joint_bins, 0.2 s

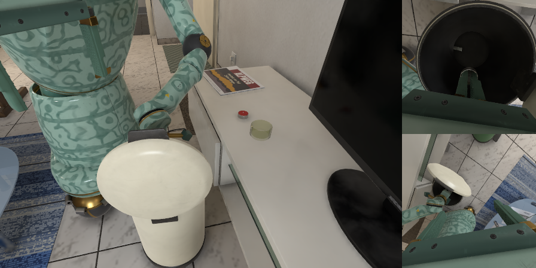R joints 144 67 -105 136 -112 107 -147, 474 -261 730, 0 1 -100, 0 -100 -1, 110. L joints 72 -4 -96 72 70 -90 150, 442 -80 350, 0 0 -100, 62 -79 0, 8. Torso joints 13. Camera 788 -399 855, -43 67 -61, 85 53 -1

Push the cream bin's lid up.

128 128 128 128 128 128 128 255 119 120 126 101 116 149 110 46 128
